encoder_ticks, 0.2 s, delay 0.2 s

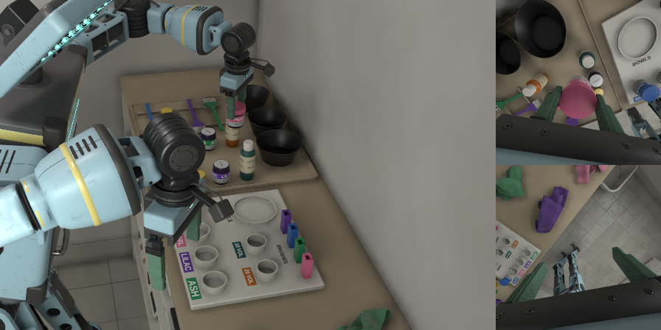R joints 8 120 26 102 -56 102 -132, 340 -439 442, 0 0 -100, -42 -91 0, 110. L joints 110 62 -97 95 93 -90 5, 478 391 209, 0 1 -100, -47 -88 -1, 54. Torso joints 501. Base. Camera 370 -1248 1194, 7 81 -58, 100 -6 4
2139,3414,2341,3205,1416,3209,550,110,3296,2748,949,3125,3107,1022,2103,54,501,0,0,2048

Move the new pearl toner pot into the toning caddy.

2141,3414,2341,3205,1415,3211,550,110,3282,2693,935,3268,3100,1058,2300,44,500,0,0,2048
